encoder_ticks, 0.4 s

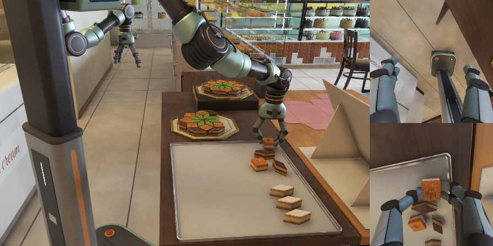R joints 2 39 64 42 -72 39, 382 -547 43, 0 0 -100, 55 -83 0, 31, tips 0 -24 145, 12 24 146, -12 24 146. L joints 7 -4 108 -5 -115 89, 437 218 202, 0 0 -100, 0 -100 0, 126, tips 0 75 145, 12 -74 147, -12 -74 147. Torso joints 945. Base. Camera -583 -900 546, 73 55 -41, 60 -80 1
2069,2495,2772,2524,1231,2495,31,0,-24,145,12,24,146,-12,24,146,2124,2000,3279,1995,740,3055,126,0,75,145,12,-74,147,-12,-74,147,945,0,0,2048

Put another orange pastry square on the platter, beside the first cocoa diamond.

2060,2469,2913,2475,1136,2576,15,0,-17,143,12,17,145,-12,18,145,2125,2001,3278,1997,740,3056,126,0,75,145,12,-74,147,-12,-74,147,945,0,0,2048
